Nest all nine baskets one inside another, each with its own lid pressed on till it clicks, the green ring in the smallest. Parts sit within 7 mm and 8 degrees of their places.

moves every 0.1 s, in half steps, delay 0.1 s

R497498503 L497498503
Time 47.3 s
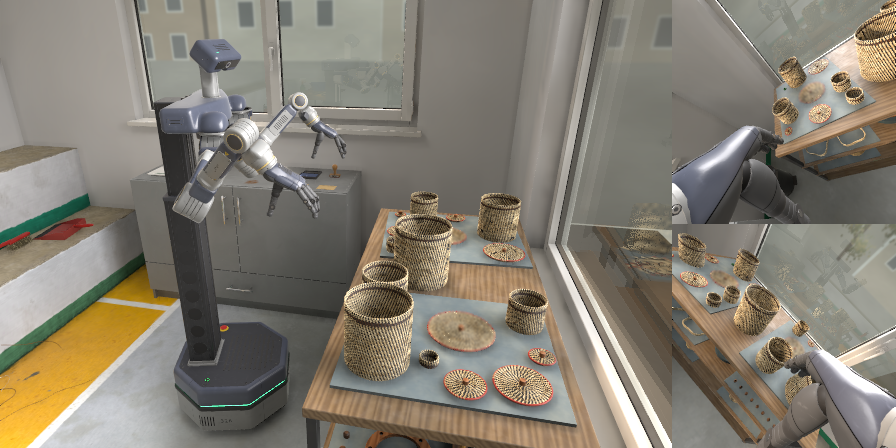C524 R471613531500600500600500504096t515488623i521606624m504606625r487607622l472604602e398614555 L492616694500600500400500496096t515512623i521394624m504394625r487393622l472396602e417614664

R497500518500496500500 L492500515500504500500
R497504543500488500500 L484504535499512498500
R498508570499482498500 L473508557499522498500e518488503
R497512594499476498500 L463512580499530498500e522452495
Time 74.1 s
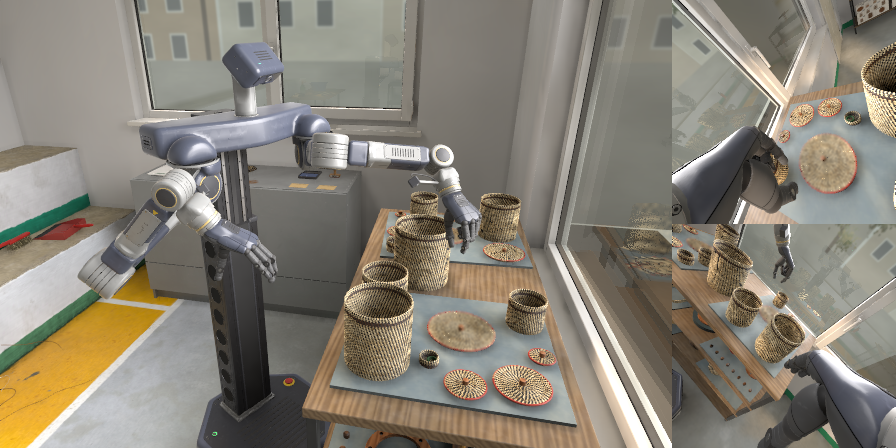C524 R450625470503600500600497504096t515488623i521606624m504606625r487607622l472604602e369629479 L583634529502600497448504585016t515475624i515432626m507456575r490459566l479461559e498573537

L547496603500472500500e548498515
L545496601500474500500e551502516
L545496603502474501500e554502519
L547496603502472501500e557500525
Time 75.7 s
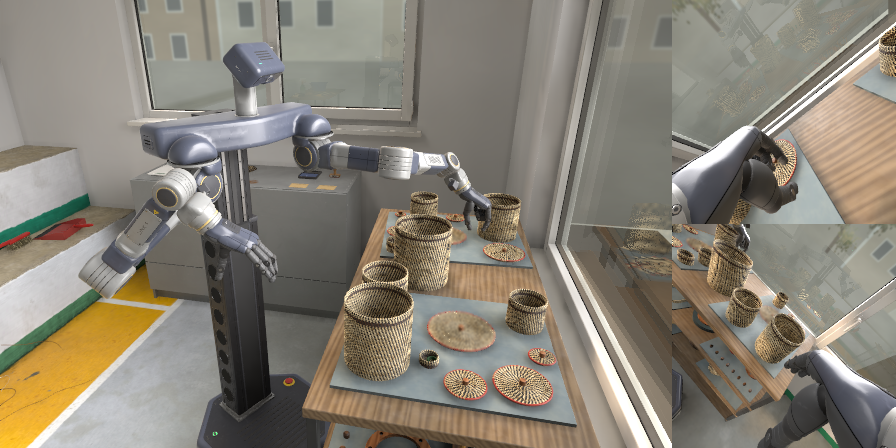C524 R450625470503600500600497504096t515488623i521606624m504606625r487607622l472604602e369629479 L619658607503600499403503523016t515475624i515432626m507456575r490459566l479461559e542589563

Le504500505
hold
L496498499500500500500
B500500501
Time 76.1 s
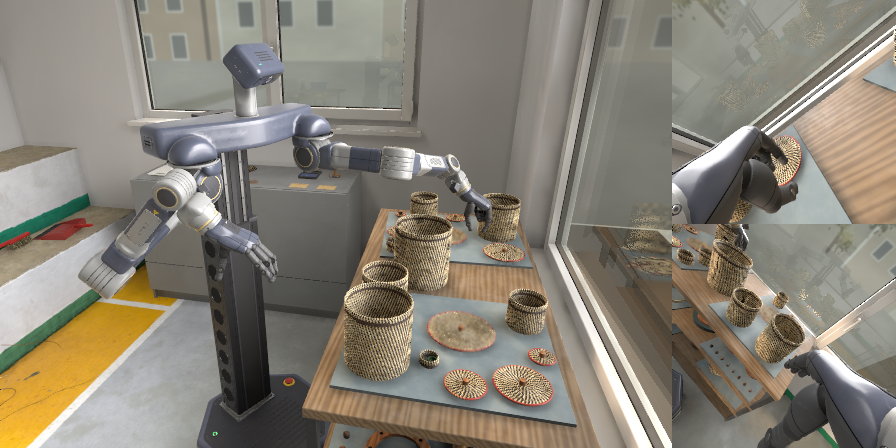C524 R450625470503600500600497504096t515488623i521606624m504606625r487607622l472604602e369629479 L620658608503600499402504522016t515475624i515432626m507456575r490459566l479461559e542589564

B501496508
B503490520
B505483535
B506476548
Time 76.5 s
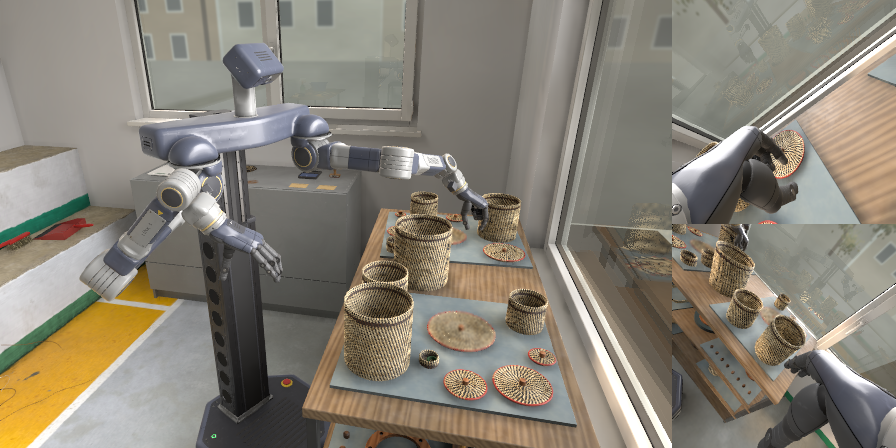C524 R455625469503600500599497510096t515488623i521606624m504606625r487607622l472604602e374629472 L616659616503600499401503516016t515475624i515432626m507456575r490459566l479461559e541589567

B508471559
B510468566
B510466570
B510465572
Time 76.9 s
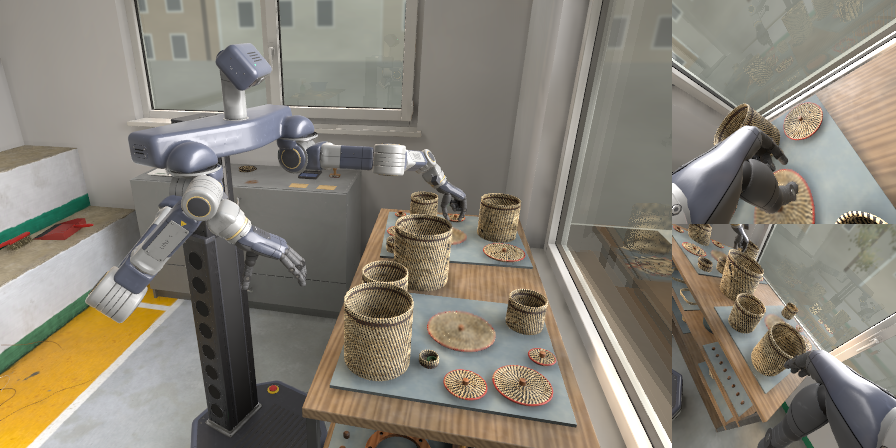C524 R471625462503600501596497529096t515488623i521606624m504606625r487607622l472604602e390629449 L600658637503600500400503496016t515475624i515432626m507456575r490459566l479461559e536589575

B510466570
L498498502 B510469564
B508473555
B506479545
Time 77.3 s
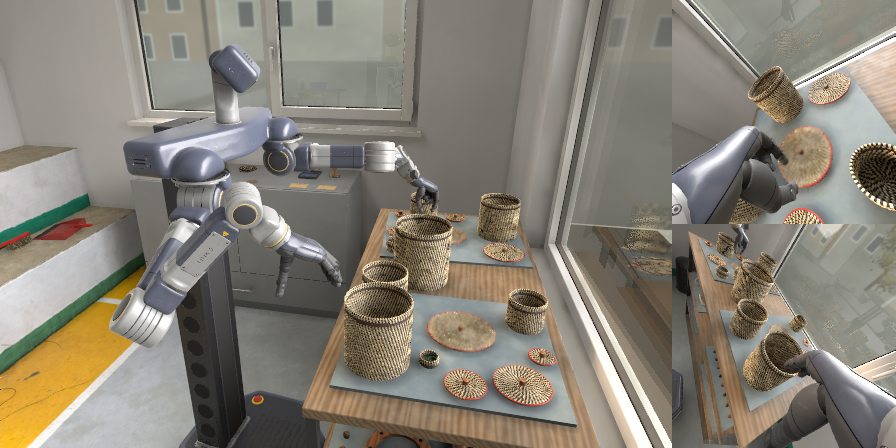C524 R488626458503600502588497547096t515488623i521606624m504606625r487607622l472604602e412629431 L580658656503600501403503477016t515475624i515432626m507456575r490459566l479461559e530589583

B504485532
B502492517
hold
hold
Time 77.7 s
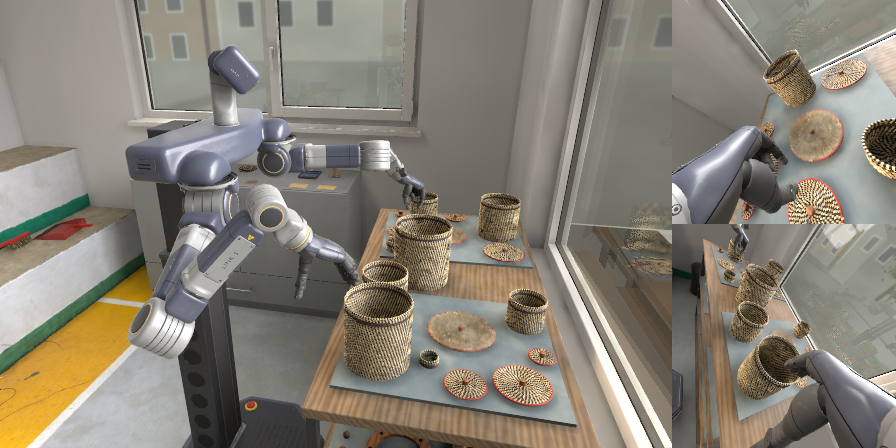C524 R494626458503600502585497552096t515488623i521606624m504606625r487607622l472604602e419629426 L573658661503600501404504471016t515475624i515432626m507456575r490459566l479461559e528589585

hold
hold
hold
L495488521500494500500
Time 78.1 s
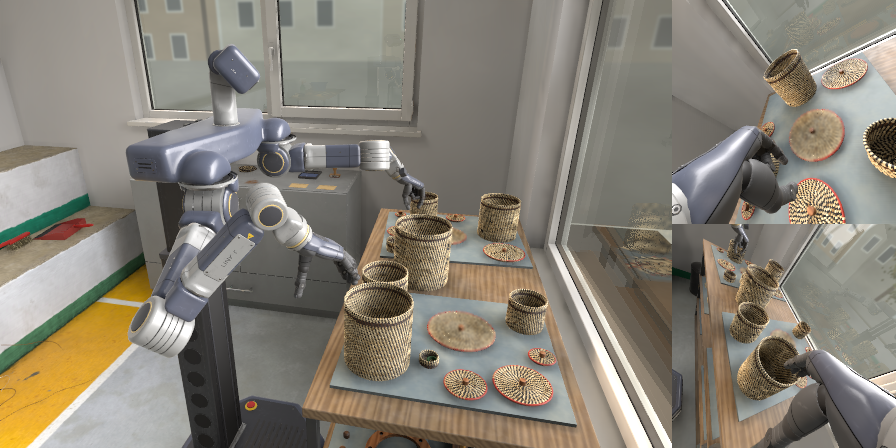C524 R493625459503600502585497552096t515488623i521606624m504606625r487607622l472604602e419629426 L574658662503600501404503471016t515475624i515432626m507456575r490459566l479461559e528589585

L493476550500488500500
L491466576500484500500
L490462592500480500500e500486564
L487466602500478498500e497490575
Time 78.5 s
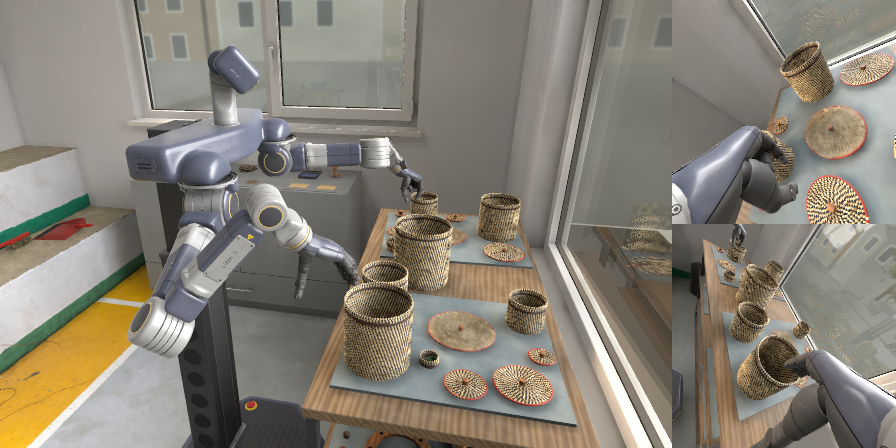C524 R493625459503600502585497552096t515488623i521606624m504606625r487607622l472604602e419629426 L572652676503600501408503460016t515475624i515432626m507456575r490459566l479461559e528587595

L487474604500478498500e493502576
L486486606500476500500e488510579
L488498606502476500500e483516582
L490520598502478498500
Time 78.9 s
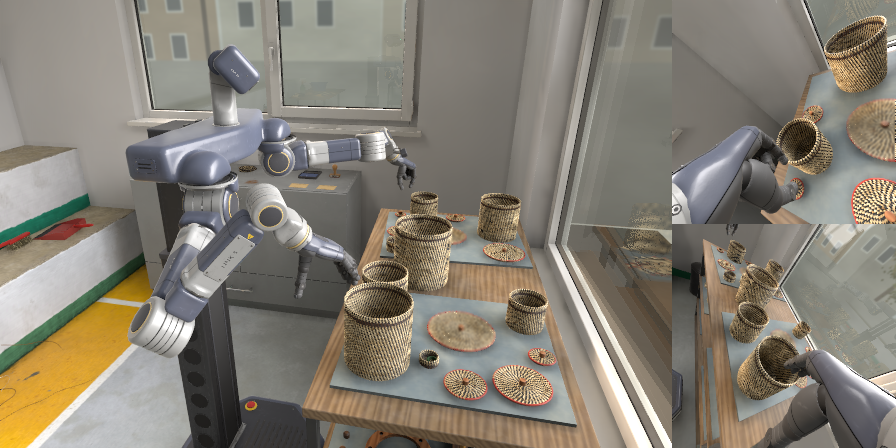C524 R493625459503600502585497552096t515488623i521606624m504606625r487607622l472604602e419629426 L570649699502600502417503445016t515475624i515432626m507456575r490459566l479461559e525589613

L490544582500478498500
L493572550500478498500
L498592518502478498500
L500584500502482498500e497550495
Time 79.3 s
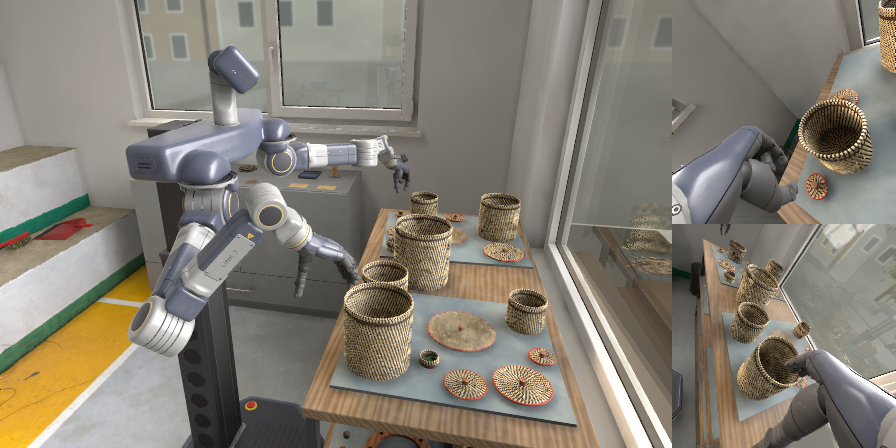C524 R493625459503600502585497552096t515488623i521606624m504606625r487607622l472604602e419629426 L569664712503600502427503432016t515475624i515432626m507456575r490459566l479461559e522600623

L499560496502486500500e498532498
L498530498
hold
hold
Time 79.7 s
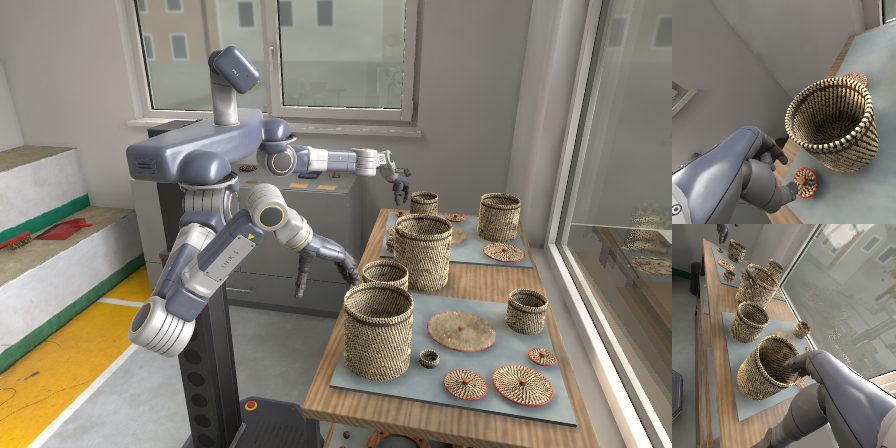C524 R493625459503600502585497552096t515488623i521606624m504606625r487607622l472604602e419629426 L569672712502600503432503427016t515475624i515432626m507456575r490459566l479461559e521604623

hold
hold
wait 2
L496498499
L497498497
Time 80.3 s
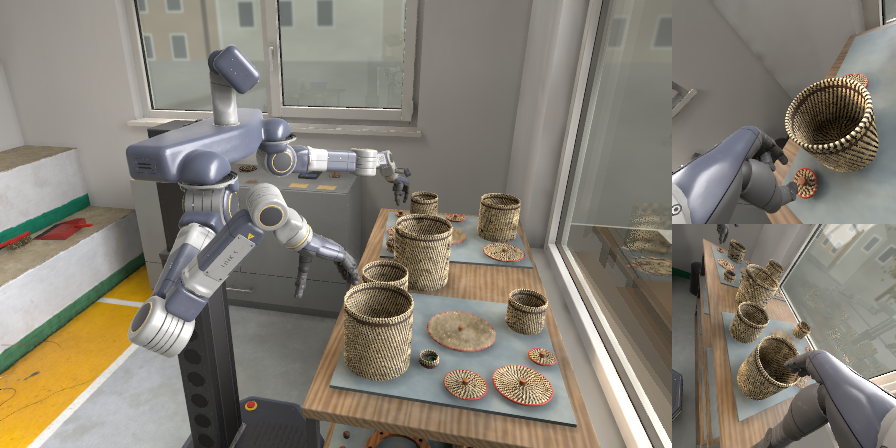C524 R493625459503600502585497552096t515488623i521606624m504606625r487607622l472604602e419629426 L569672712502600503431503427016t515475624i515432626m507456575r490459566l479461559e521604623

hold
hold
hold
L496514499
L495528497t500497500i500505500
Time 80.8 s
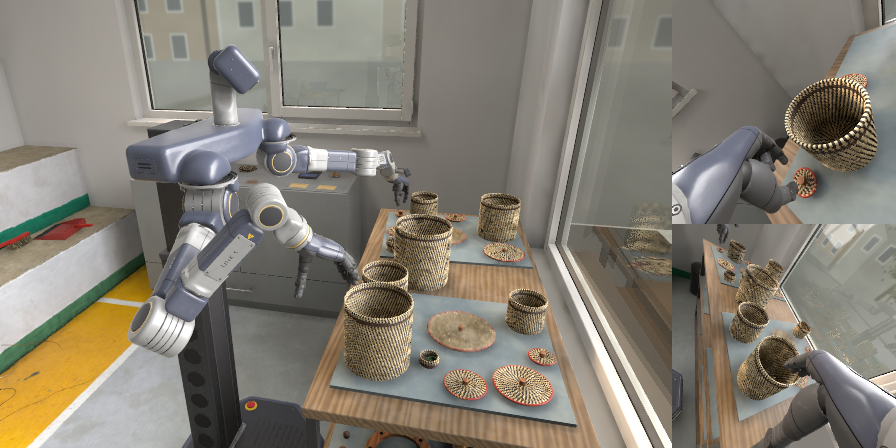C524 R493625459503600502585497552096t515488623i521606624m504606625r487607622l472604602e419629426 L569672711502600503431504427016t515475624i515432626m507456575r490459566l479461559e521605622

L495534497t500496500i500506500
L498534498t500496500i500506500
L498530500t500496500i501506499
L496524499t500496500i501506500
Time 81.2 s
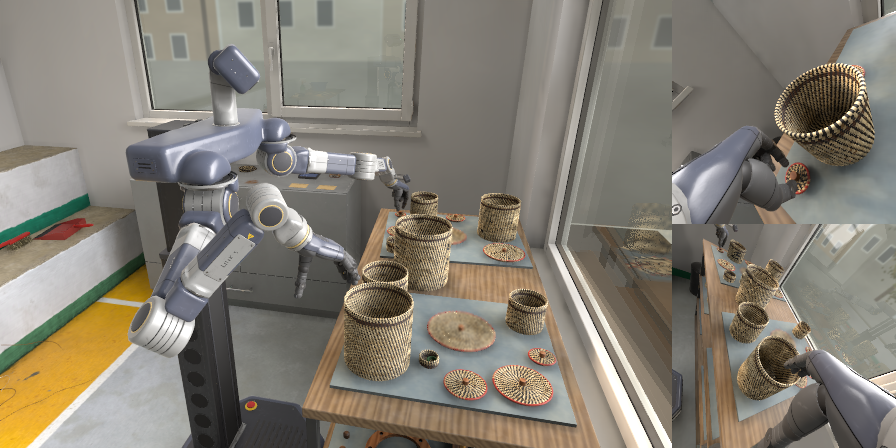C524 R493625459503600502585497552096t515488623i521606624m504606625r487607622l472604602e419629426 L569680711502600503431503427009t515471624i515438626m507456575r490459566l479461559e520609623

L496514499i501506500
Lt500497500
Lt500496500i500501500
Lt500496500
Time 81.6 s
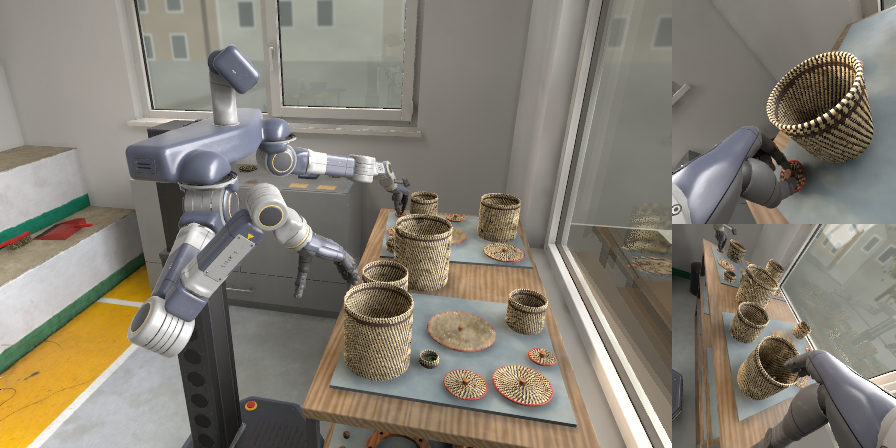C524 R493625459503600502585497552096t515488623i521606624m504606625r487607622l472604602e419629426 L568682711502600503431504427004t515468624i516442626m507456575r490459566l479461559e520610624

Lt500497499i501506498m500500499
L498502500t501492497i502513496m500500497r500500498l500499498
Lt501487496i503517494r500500497l500500497
Lt501486495m500500497l501500497
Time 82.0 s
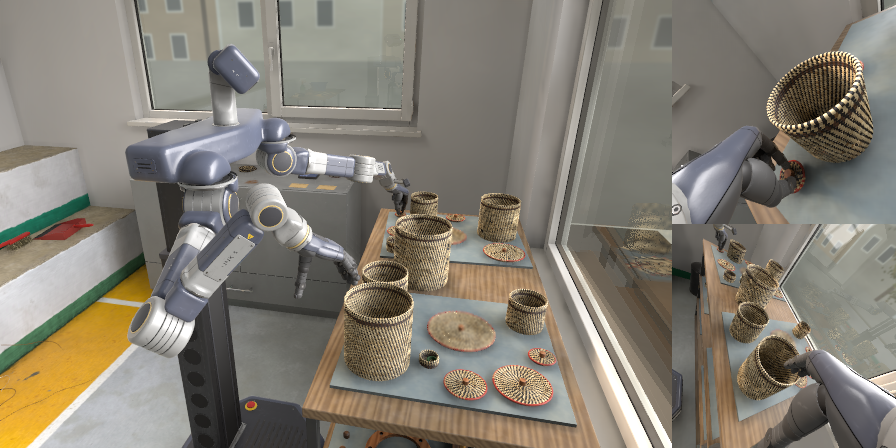C524 R493625459503600502585497552096t515488623i521606624m504606625r487607622l472604602e419629426 L568682711502600503431504427002t515467624i516444626m507456572r490459564l479461558e520610624

L498496500m500500497r500500497l501500497
L498476500500506500500t501486496m500500497r500500497
L498448500500512498500t501489497i501513496m500500497l500500498
L498420498500518498500t501493498i500508497m500500497r500500497l500500498e511448498
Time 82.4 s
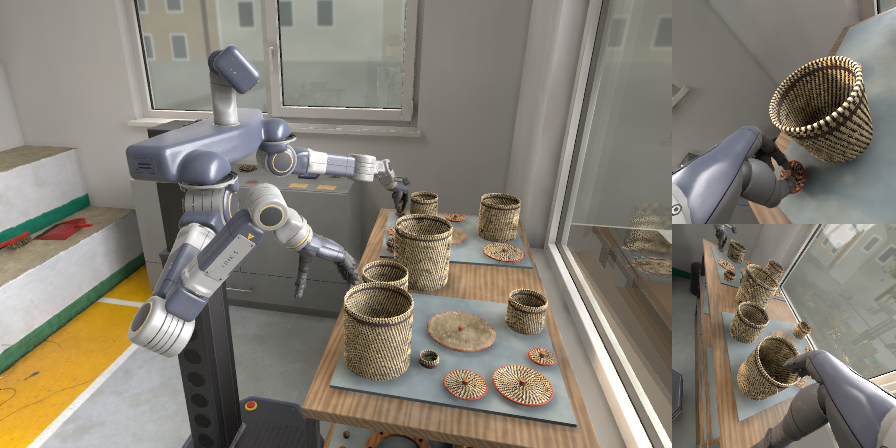C524 R494625459503600502585497552096t515488623i521606624m504606625r487607622l472604602e419629426 L568677711503600503428504430002t515467624i517444626m507456569r490460561l479461555e521607623

L497402493500522500500t501494499i500507498m500500497l500500498e510436500
L496394483498524500500t502493498m500500497l500499498
L494400470498524500500r499499499
L496426444500524500500t502491498i502509497m500499498r499499499l500499499
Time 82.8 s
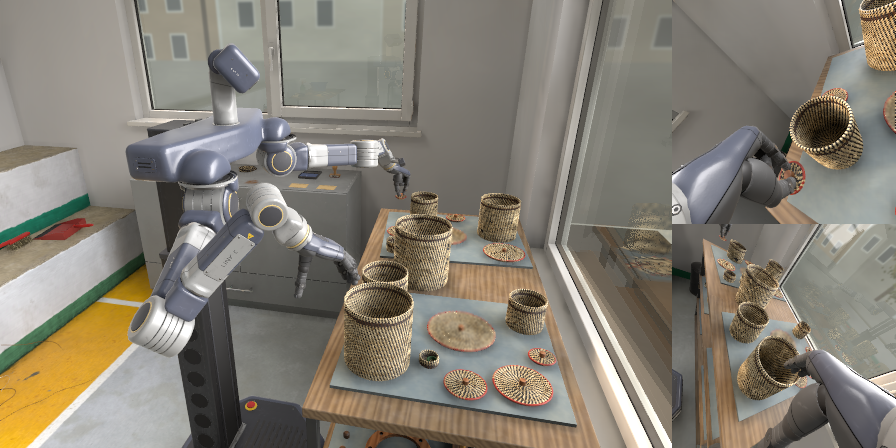C524 R493625459503600502585497552096t515488623i521606624m504606625r487607622l472604602e419629426 L568656707503600502417504444003t515468624i516444626m507456565r490459558l479460553e523594621

L496454417500524502500t501490497i502511496m500499498r500499499l500499499e521460435
L496480401500526502500t501488496i502512495r500499498e519468424
L493500394498526500500t502486496i502513495l500499499e515480423
L493512394498524500500t502485495i502514494m500500499r500499499e511488425
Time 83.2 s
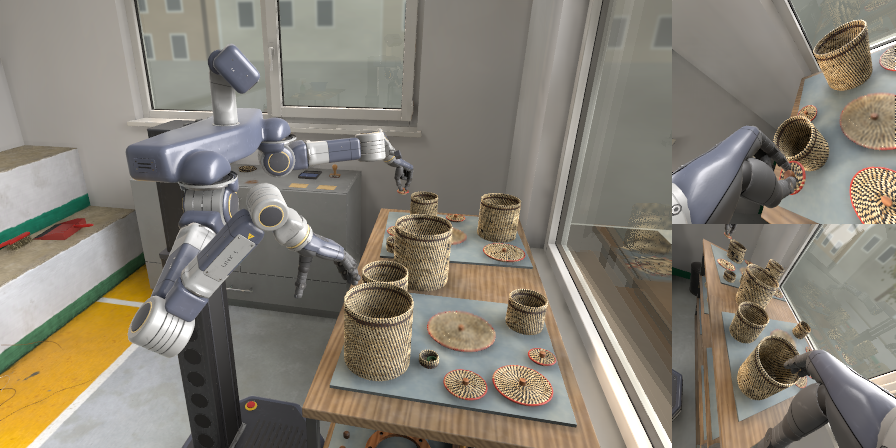C524 R494625459503600502585497552096t515488623i521606624m504606625r487607622l472604602e419629426 L567650687504600502408504460003t515468624i516445626m507455564r490458557l478459552e527587605

L495516396498524502500i502514495r500499499e507494426
L493520396500524502500e503498425
L494520400500524502500e499496432
L496516419498520502500t502488497i502512496
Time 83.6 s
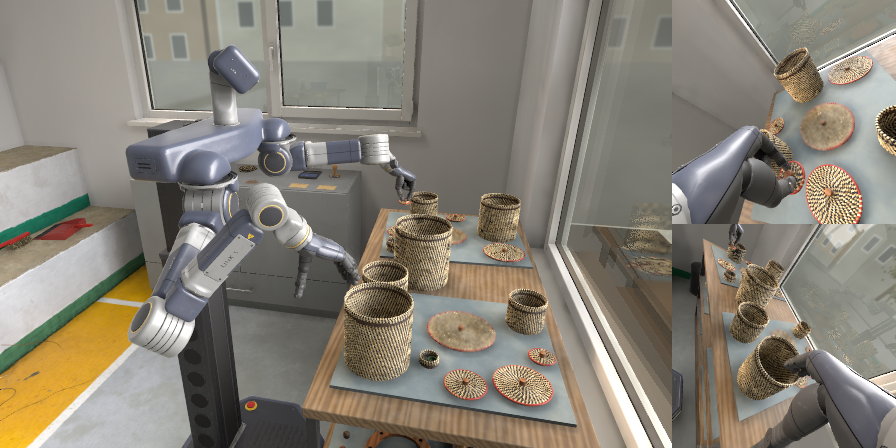C524 R493625459503600502585497552096t515488623i521606624m504606625r487607622l472604602e419629426 L567654665504600501403504478002t515467624i516444626m507455563r490457556l478458551e528586589

L496510444498514500500t502490497i502511496
L496506470t502491498i502509497
Lt501494499i501506498
Lm500500501r500500501l500500501
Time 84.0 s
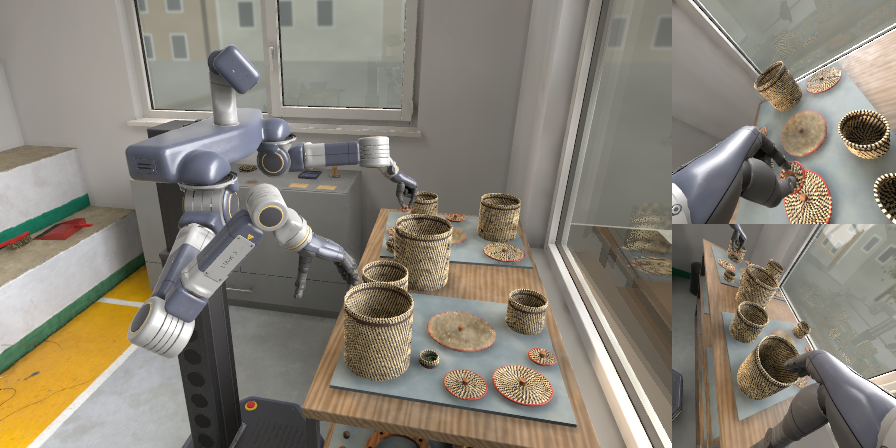C524 R493625458503600502585497552096t515488623i521606624m504606625r487607622l472604602e419629426 L566656657504600500401504484003t515468624i517444626m507455563r490457556l478458551e527586583

L498500502t501493498
Lm500501502
hold
B500496500
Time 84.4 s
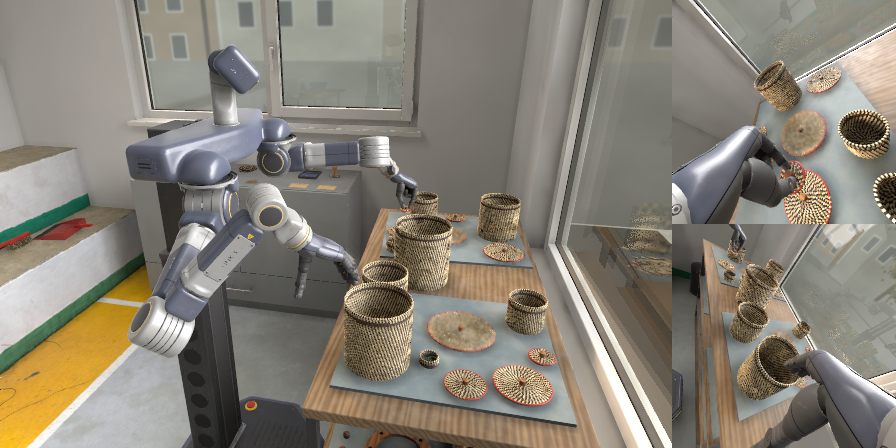C524 R493625459503600502585497552096t515488623i521606624m504606625r487607622l472604602e419629426 L566656657504600500401504484003t515468624i516444626m507456565r490457557l478458552e527586584

B501484501
B502469502
B502457502
B502453501
